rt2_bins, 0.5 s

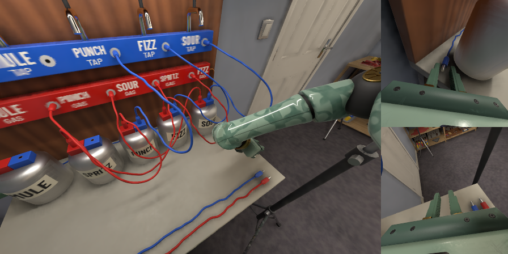R 495 -276 88, 25 -78 -58, -95 -31 0, 20. L 387 626 15, 73 -54 -42, -60 -80 1, 25. Base. Camera 184 -1 492, 72 -1 -69, -2 -100 0

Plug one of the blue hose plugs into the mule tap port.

0 128 128 128 128 128 128 208 133 124 128 137 139 127 198 128 128 128
